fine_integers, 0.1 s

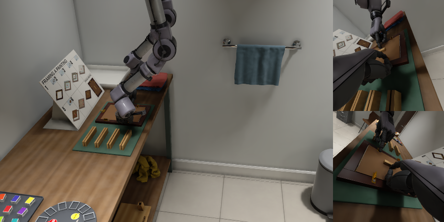R 188 -90 13, 6 14 -99, 47 87 15, 0, tips 33 78 94, 27 117 118, 5 40 64, -11 37 59, -27 37 54. L 166 132 22, 5 -10 -99, -26 96 -11, 0, tips 33 -78 95, 27 -115 120, 5 -40 64, -11 -38 59, -27 -36 55. Base. Camera -139 1622 996, 6 -86 -51, -100 -5 -4
18841,-8962,1297,7616,30111,2299,0,3272,7805,9448,2723,11727,11778,500,3999,6360,-1122,3746,5872,-2692,3654,5444,16582,13191,2222,-4162,30772,-1713,0,3282,-7801,9463,2692,-11460,11984,500,-4013,6412,-1125,-3780,5889,-2686,-3629,5486,0,0,0

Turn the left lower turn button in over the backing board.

18573,-9177,528,7743,30175,1552,0,3337,7830,9498,2523,10027,12478,500,4077,6431,-1100,3751,5924,-2663,3662,5435,17188,13237,2519,-3929,30991,-1578,0,3285,-7800,9456,2685,-11094,12113,500,-4012,6471,-1099,-3789,5890,-2659,-3554,5530,-17,5,1
